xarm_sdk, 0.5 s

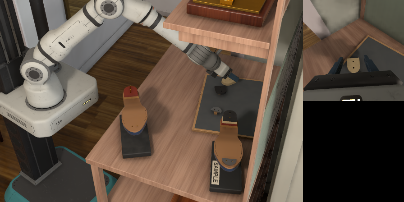R 615 503 49, 27 66 -71, 93 -38 1, 65. Camera 1234 -748 1073, -49 59 -65, 79 62 -3
arm.set_servo_cartesian([615.1, 502.6, 49.0, 179.6, -45.2, 68.3])
arm.set_gripper_position(500)

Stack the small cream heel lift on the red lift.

arm.set_servo_cartesian([614.1, 501.6, 43.5, 179.6, -45.2, 68.1])
